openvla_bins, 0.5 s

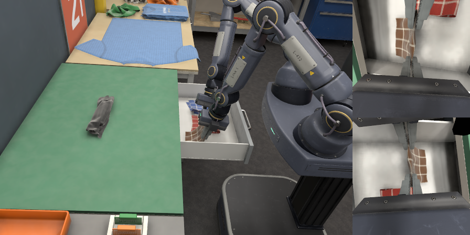R 118 24 1212, -26 95 15, -96 -24 -17, 5. L 117 75 1143, -29 68 67, 96 24 17, 4. Base. Camera 1443, 7 -79 -61

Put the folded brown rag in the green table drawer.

151 146 141 129 128 128 0 151 145 141 128 128 128 0 128 128 128
